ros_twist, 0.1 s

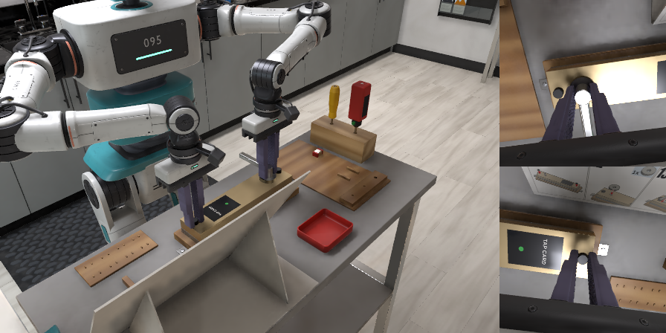R 448 -118 73, 0 0 -100, 7 -100 0, 16. L 431 122 85, 0 0 -100, 7 -100 0, 23. Base. Camera 1088 -489 696, -64 53 -55, 65 76 -2

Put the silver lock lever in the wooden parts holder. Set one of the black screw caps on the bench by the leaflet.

right_twist: {linear: {x: 0.005, y: -0.009, z: 0.050}, angular: {x: 0.00, y: 0.00, z: 0.00}}
right_gripper: {position: 0.000}
left_twist: {linear: {x: 0.000, y: 0.000, z: 0.050}, angular: {x: 0.00, y: 0.00, z: 0.00}}
left_gripper: {position: 0.000}
cmd_vel: {linear: {x: 0.000, y: 0.000}, angular: {z: 0.00}}
